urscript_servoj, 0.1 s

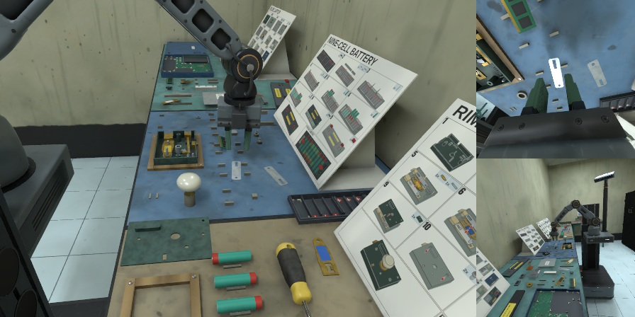R joints 77 39 94 0 47 -68, 172 -485 870, 0 0 -100, -15 -99 0, 32. Torso joints 479. Base. Camera -488 -370 1225, 85 -15 -51, -15 -99 4
servoj([1.3443, 0.6893, 1.6333, 0.0031, 0.8211, -1.1935])
rq_move(169)
set_torso([0.479])
set_base([0.000, 0.000, 0.0000])

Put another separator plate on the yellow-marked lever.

servoj([1.3436, 0.6997, 1.6362, 0.0037, 0.8057, -1.2042])
set_base([0.000, 0.000, -0.0001])
